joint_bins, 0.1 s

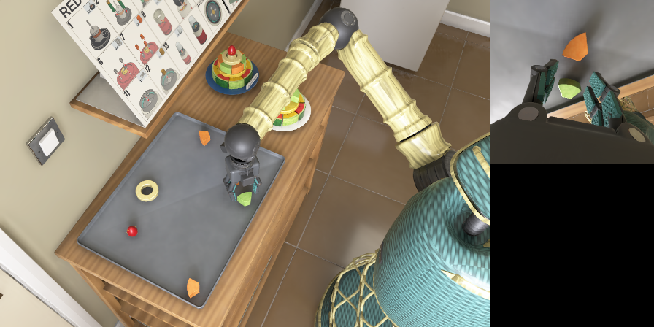R joints 122 37 76 113 -65 -87 -52, 624 -68 904, 0 -2 -100, -83 -56 1, 58. Torso joints 379. Camera 481 570 2036, 11 -53 -84, -97 -22 1

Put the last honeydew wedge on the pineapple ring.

126 128 128 128 127 128 128 132 128
